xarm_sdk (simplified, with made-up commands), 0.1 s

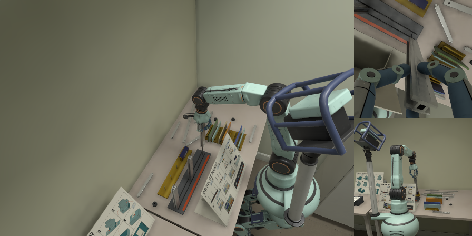R 396 -115 284, -2 -5 -100, -19 -98 5, 14, tips 0 -13 145, 14 8 147, -14 7 147. Base. Camera 229 728 1266, 24 -65 -72, -96 -27 -8
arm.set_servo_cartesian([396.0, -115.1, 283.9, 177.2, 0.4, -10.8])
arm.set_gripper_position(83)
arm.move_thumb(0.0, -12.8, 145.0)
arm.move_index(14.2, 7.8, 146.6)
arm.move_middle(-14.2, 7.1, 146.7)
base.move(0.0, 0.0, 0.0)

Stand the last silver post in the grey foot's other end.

arm.set_servo_cartesian([396.1, -115.1, 239.9, 177.2, 0.2, -10.7])
arm.set_gripper_position(0)
arm.move_thumb(0.0, -9.3, 143.2)
arm.move_index(-3.7, 3.8, 137.7)
arm.move_middle(3.7, 3.9, 138.8)
base.move(0.1, 0.0, 0.0)
